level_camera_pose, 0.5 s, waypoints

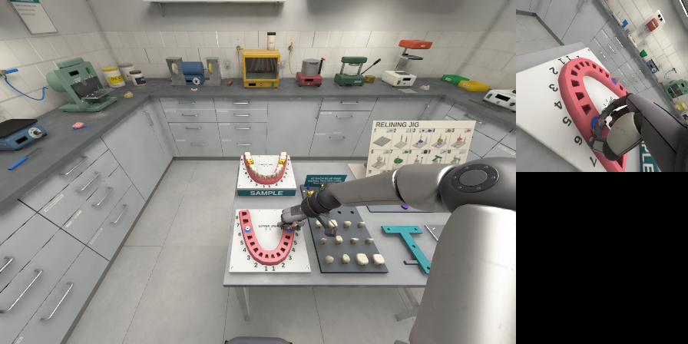R 108 554 313, 0 100 0, -99 0 10, 4, tips 15 27 90, 16 49 91, 6 37 55, -8 34 50. Base. Camera 566, 0 67 74, 100 0 0
R527639328500600500401500510004t500500500i500500500m500500500r500500500 B500500500

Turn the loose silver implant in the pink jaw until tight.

R528638328500600500482500598000t501511495i502489494m500500498r500501498 B500501500
